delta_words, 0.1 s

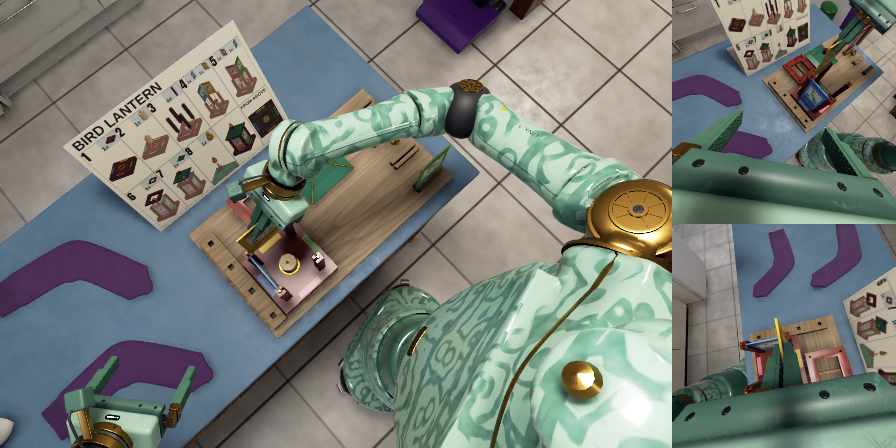R -143 794 173, -43 81 -39, -67 0 74, 2. L -283 721 -67, 8 78 63, 99 0 -12, 110. Base. Camera 1938, 0 98 22, 100 0 0

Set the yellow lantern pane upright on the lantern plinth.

R right 1 down 28 tipaway 0 close 2 L right 0 B500500500
